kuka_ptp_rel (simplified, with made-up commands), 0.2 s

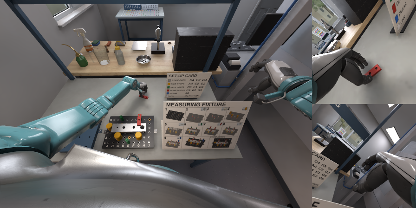R joints 42 63 -39 134 17 -69 62, 502 -269 384, 56 0 -83, 83 0 56, 65, tips 15 6 125, 24 87 125, 7 87 126. L joints 43 17 -32 46 31 -43 3, 613 252 40, 0 0 -100, -99 13 0, 34, tips 15 -22 124, 24 -71 125, 6 -71 125. Torso joints 472. Base. Head 14 53. Camera 97 18 660, 58 15 -80, 25 -97 0

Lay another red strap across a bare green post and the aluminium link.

R: GRIP(66.0)
L: PTP_REL {A1 0.57, A2 -1.20, A3 -0.04, A4 -4.16, A5 0.56, A6 2.82, A7 -1.49}
L: GRIP(34.1)
